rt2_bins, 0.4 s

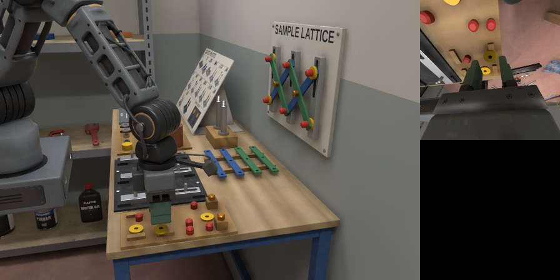R 377 -294 60, 0 1 -100, -5 -100 -1, 36. Base. Camera 298 -921 440, 26 90 -34, 96 -28 0

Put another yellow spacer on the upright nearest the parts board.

0 128 128 124 128 128 128 158 128 128 128
